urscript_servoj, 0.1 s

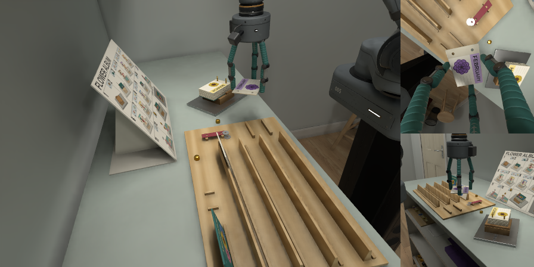R joints -57 110 24 99 -18 66 23, 363 -158 136, 0 0 -100, 100 -8 0, 87. Torso joints 748. Camera 606 514 461, -9 -81 -58, -98 17 -9
servoj([-1.0003, 1.9266, 0.4264, 1.7337, -0.3160, 1.1545, 0.4079])
rq_move(81)
set_torso([0.748])

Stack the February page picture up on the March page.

servoj([-0.9271, 1.8790, 0.4634, 1.6697, -0.3237, 1.1834, 0.0063])
rq_move(103)
